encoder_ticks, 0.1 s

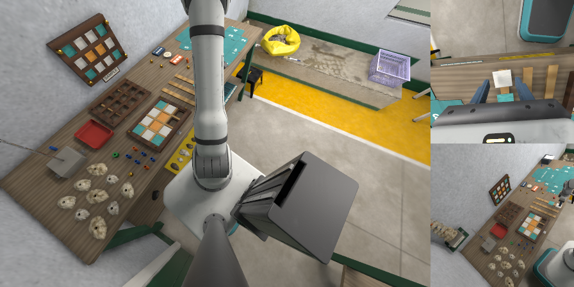R joints 49 33 107 0 40 -58, 400 -386 880, 0 0 -100, -16 99 0, 56. Torso joints 477. Base. Camera -38 104 1486, 26 -32 -91, -77 -63 0
2601,2421,3269,2047,2502,1388,56,477,0,0,2048

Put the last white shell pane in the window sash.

2601,2429,3270,2047,2494,1382,56,477,0,0,2048
